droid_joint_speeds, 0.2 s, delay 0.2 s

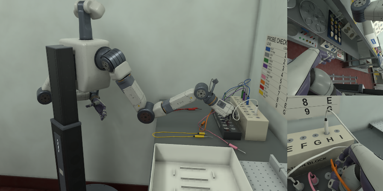R joints 24 14 52 97 -6 -72 41, 487 -666 78, 57 1 -82, 4 -100 2, 2, tips 18 34 107, 18 57 108, 7 45 62, -10 44 55, -22 42 50. L joints -35 16 -11 125 79 -93 18, 98 27 15, -83 -56 -4, -51 73 46, 96, tips 15 12 123, 21 -106 124, 4 -106 125, -13 -107 122, -28 -104 102. Torso joints 770. Base. Camera -656 -1246 591, 64 70 -31, 74 -67 1

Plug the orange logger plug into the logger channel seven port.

[0.01, -0.01, -0.01, -0.07, -0.02, 0.07, 0.02, 1.00, 0.000, 0.000, 0.000, 0.000, 0.000, 0.000, 0.000, 0.000, 0.000, 0.000, 0.000, 0.000, 0.000, 0.000, 0.000, 0.00, 0.00, 0.00, 0.00, 0.00, 0.00, 0.00, 0.00, 0.000, 0.000, 0.000, 0.000, 0.000, 0.000, 0.000, 0.000, 0.000, 0.000, 0.000, 0.000, 0.000, 0.000, 0.000, 0.000, 0.000, 0.000, 0.00]
